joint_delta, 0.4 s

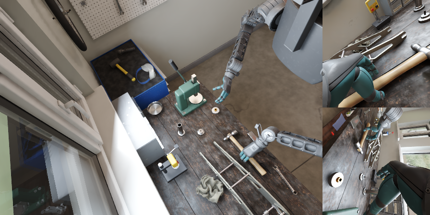R joints -26 49 -30 130 -11 -23 -22, 364 -153 166, 76 -11 -64, 21 98 7, 96, tips 15 -12 123, 21 106 124, 4 106 125, -13 107 122. L joints -2 50 -53 112 -13 -61 85, 350 232 24, 0 0 -100, -98 -22 0, 49, tips 15 -15 124, 21 -79 125, 4 -80 125, -12 -80 122. Torso joints 663. Base. Camera 739 490 1243, 0 -55 -83, -93 30 -20

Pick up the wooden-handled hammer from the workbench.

R499501501501500501501500i500500500r500500500 L498482496467484519506501t500500500i500500500m500500500r500500500 B500500500
